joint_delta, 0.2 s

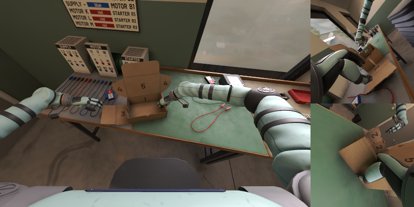R joints 69 41 -84 82 117 -41 -57, 490 -52 868, 24 5 -97, -19 98 0, 3, tips 12 32 103, 17 48 104, 3 48 104. L joints 20 73 -28 89 162 -75 -70, 412 317 962, 9 -44 -89, -16 88 -45, 39, tips 13 -14 104, 18 -65 105, 3 -66 105. Torso joints 310. Base. Head 0 50. Camera 98 0 1431, 59 0 -80, 0 -100 0

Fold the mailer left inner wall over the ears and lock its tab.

R494494502490501501490497t505530482i499482491m501491496 L473429543461442465511501t500501500i500500500m500500500 B500500500
